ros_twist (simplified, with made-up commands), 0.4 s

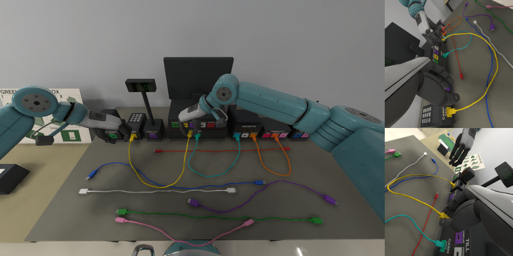R 487 10 144, 4 -1 -100, 21 98 0, 11, tips 16 34 124, 22 59 126, 4 60 126. L 446 268 153, 9 4 -99, -35 94 0, 26, tips 15 -26 124, 21 -68 126, 4 -67 126. Base. Head 0 46. Camera 147 0 519, 70 0 -72, 0 -100 0

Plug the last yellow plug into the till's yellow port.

right_twist: {linear: {x: 0.083, y: 0.058, z: -0.061}, angular: {x: -0.01, y: -0.02, z: 0.45}}
right_gripper: {position: 0.000}
right_thumb: {thumb_x: 0.000, thumb_y: 0.000, thumb_z: 0.000}
right_index: {index_x: 0.000, index_y: 0.000, index_z: 0.000}
right_middle: {middle_x: 0.000, middle_y: 0.000, middle_z: 0.000}
left_twist: {linear: {x: 0.000, y: 0.000, z: 0.000}, angular: {x: 0.00, y: 0.00, z: 0.00}}
left_gripper: {position: 0.026}
left_thumb: {thumb_x: 0.000, thumb_y: 0.000, thumb_z: 0.000}
left_index: {index_x: 0.000, index_y: 0.000, index_z: 0.000}
left_middle: {middle_x: 0.000, middle_y: 0.000, middle_z: 0.000}
cmd_vel: {linear: {x: 0.000, y: 0.000}, angular: {z: 0.000}}
head: {pan: 0.00, tilt: 0.00}
